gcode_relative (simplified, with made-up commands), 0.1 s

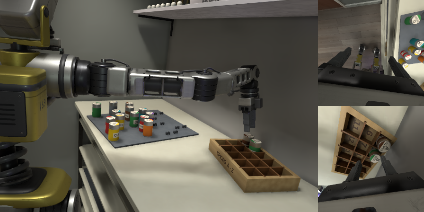R 154 -783 139, -15 -15 -98, 70 -71 0, 56. L 402 37 271, 0 0 -100, 0 -100 0, 110. Base. Camera -685 -275 444, 95 -16 -27, -14 -99 10

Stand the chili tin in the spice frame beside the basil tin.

T1 G91 G1 X9.4 Y23.7 Z3.2 A0.1 B0.0 C-2.7 S55.9
